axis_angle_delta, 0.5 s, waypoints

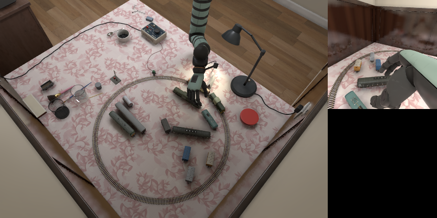R 469 -112 178, 49 24 -84, 63 -76 15, 56, tips 15 11 124, 24 82 126, 5 83 125, -14 82 122, -36 83 110. Base. Camera 1005 -452 1191, -46 12 -88, 23 97 1

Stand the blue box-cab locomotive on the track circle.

position: 4.6 1.2 -4.5; rotation: 0.38 -0.25 -0.89 16.2; thumb: 0.0 0.0 0.0; index: 0.0 0.1 0.0; middle: 0.0 0.0 0.0; ring: 0.0 0.0 0.0; little: 0.0 0.0 -0.1
base: 0.0 0.0 0.0
